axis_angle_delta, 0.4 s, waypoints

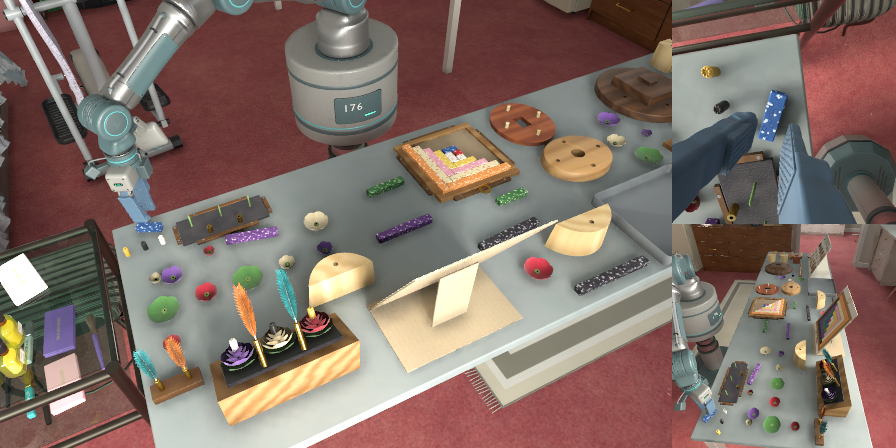R 458 -627 60, 0 1 -100, -95 30 0, 27. Base. Camera 1384 -395 860, -67 15 -73, 27 96 -5

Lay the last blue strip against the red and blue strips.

position: 0.4 -1.1 0.3; rotation: -0.91 -0.40 -0.08 0.8
base: 0.0 0.0 0.0
